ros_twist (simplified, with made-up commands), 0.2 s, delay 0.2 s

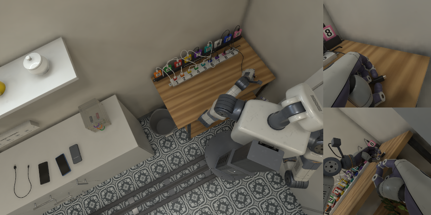R 293 11 842, -4 100 2, 100 4 2, 0, tips 33 78 94, 29 110 121, 6 40 64, -10 37 59, -22 37 54. L 499 108 831, 27 -39 -88, -96 -22 -19, 4, tips 18 -33 107, 18 -61 108, 6 -43 74, -10 -40 66, -22 -39 60. Base. Camera -323 255 2256, 23 25 -94, 42 -90 -13

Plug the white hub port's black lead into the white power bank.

right_twist: {linear: {x: 0.000, y: 0.000, z: 0.000}, angular: {x: 0.00, y: 0.00, z: 0.00}}
right_gripper: {position: 0.000}
right_thumb: {thumb_x: 0.000, thumb_y: 0.000, thumb_z: 0.000}
right_index: {index_x: 0.000, index_y: 0.000, index_z: 0.000}
right_middle: {middle_x: 0.000, middle_y: 0.000, middle_z: 0.000}
right_ring: {ring_x: 0.000, ring_y: 0.000, ring_z: 0.000}
right_little: {little_x: 0.000, little_y: 0.000, little_z: 0.000}
left_twist: {linear: {x: -0.003, y: 0.002, z: -0.016}, angular: {x: 0.00, y: 0.00, z: 0.00}}
left_gripper: {position: 0.004}
left_thumb: {thumb_x: 0.000, thumb_y: 0.000, thumb_z: 0.000}
left_index: {index_x: 0.000, index_y: 0.000, index_z: 0.000}
left_middle: {middle_x: 0.000, middle_y: 0.000, middle_z: 0.000}
left_ring: {ring_x: 0.000, ring_y: 0.000, ring_z: 0.000}
left_little: {little_x: 0.000, little_y: 0.000, little_z: 0.000}
cmd_vel: {linear: {x: 0.000, y: 0.000}, angular: {z: 0.00}}
